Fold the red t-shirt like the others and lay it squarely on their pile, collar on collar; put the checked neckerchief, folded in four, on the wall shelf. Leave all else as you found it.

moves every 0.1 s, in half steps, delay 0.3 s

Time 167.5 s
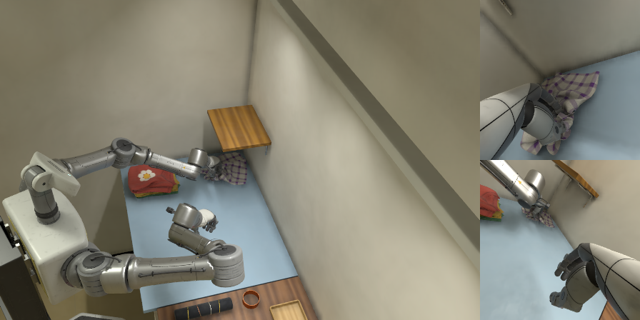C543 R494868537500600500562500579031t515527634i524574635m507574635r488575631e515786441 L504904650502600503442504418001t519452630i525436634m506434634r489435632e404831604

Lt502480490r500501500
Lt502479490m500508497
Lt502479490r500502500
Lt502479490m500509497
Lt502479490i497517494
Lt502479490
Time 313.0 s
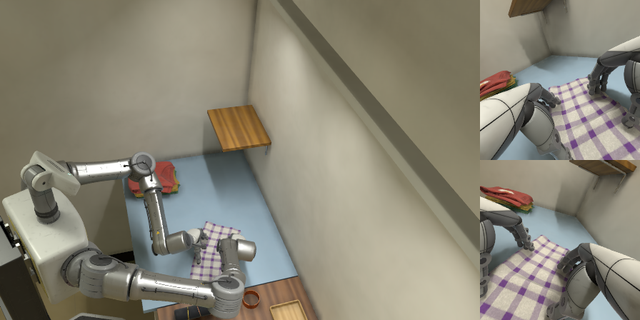C543 R522902536473596507514497599071t511507634i525595636m507595635r489595631e516813431 L495902539529596501491504401104t509510633i525390636m507388635r488387632e429824577

R496502500500502500500t498489499i500508500m500511500r500510500 L498504501
R497506499t498490499i500510499m500510500r500510500 L497508499
R497506499 L497506499e494520501
R496510500 L497510499e491530500
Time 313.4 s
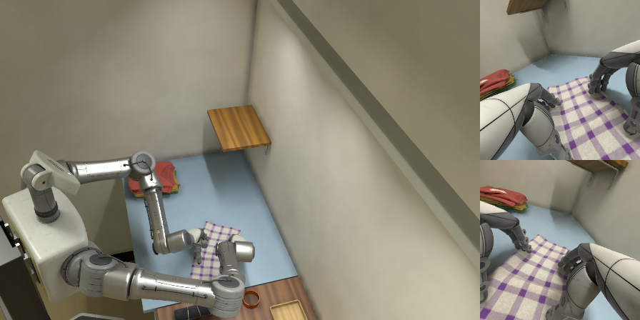C543 R522902535472596508520497598086t510500634i525602636m507603635r489603632e516811431 L496902539529596500491502400104t509510633i525392636m507388635r488387632e428823578

R496512500 L496510502e491530500
R496508500 L498506501e494520501
L498506501e497512499
Lm499500500e498504501
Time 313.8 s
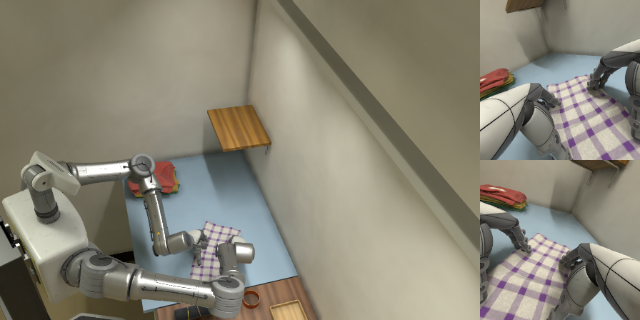C543 R523904535472596508521498598103t509490633i525612635m507612635r489613632e516813431 L496904539529596500491502400103t509510633i525393636m507388635r488387632e427827578

L498506501497500499500
hold
Rt500503501i500498501m499499500r499499500 Lt500498501i500496499m499501500r499501500
Rm499497500r499497500 Lt500496501r500505500
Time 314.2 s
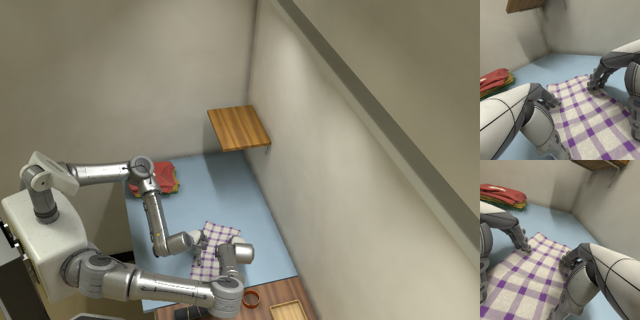C543 R523904535472596509521497598103t509490633i525612635m507613635r489613631e516813432 L496904539529596500491503400104t509510633i525393636m507388635r489387631e427829578

Rt500502501m499499501r499499500 Lt500491502i500499500m500502500r500506500
Rt500506502i500496501m500498501r500496500 Lt500486503i500505501m500504501
Rt500512503i499493502m500497501r500493500 Lt500480503i500509502m500506501
Rt500518504i499491502m500495501 Lt500482503
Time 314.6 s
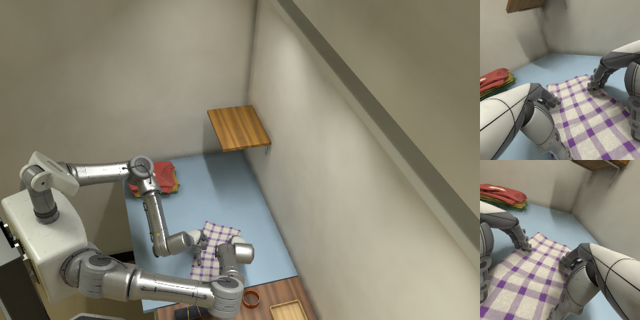C543 R522904535472596508521497598103t509490633i525611635m507612635r489613631e516813432 L496905539529596500491503400104t509509633i525389635m507388635r489388631e427829578

Rt500520503i499491501m500494500 Lt499485502i500504501
Rt500528502i500488501m499491500 L497508503t499482500i499507501m499506500r499503500
Rt500529500i500488500m499491500r500498500 Lt499482499
Rt500527499i500489500m500492501r500497500 Lt500474497i499511501m499508500
